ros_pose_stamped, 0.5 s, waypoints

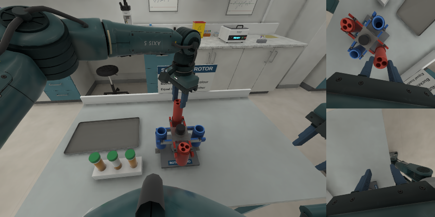R 240 -384 233, 0 0 -100, -100 -1 0, 53. L 478 -92 225, 1 0 -100, 88 47 1, 38. Base. Camera 113 -6 522, 74 -5 -67, -7 -100 0
right_pose: {position: {x: 0.2402, y: -0.3843, z: 0.2334}, orientation: {x: -0.709, y: 0.705, z: 0.001, w: 0.000}}
right_gripper: {position: 0.0533}
left_pose: {position: {x: 0.4776, y: -0.0919, z: 0.2252}, orientation: {x: 0.513, y: 0.858, z: 0.003, w: 0.001}}
left_gripper: {position: 0.0381}
base: {forward: 0.0000, left: 0.0000, turn_left: 0.000}

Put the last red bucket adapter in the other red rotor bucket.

right_pose: {position: {x: 0.2399, y: -0.3845, z: 0.2340}, orientation: {x: -0.705, y: 0.709, z: 0.001, w: 0.000}}
left_pose: {position: {x: 0.4767, y: -0.0917, z: 0.2055}, orientation: {x: 0.513, y: 0.858, z: 0.004, w: 0.001}}
left_gripper: {position: 0.0316}
base: {forward: -0.0007, left: -0.0002, turn_left: 0.000}
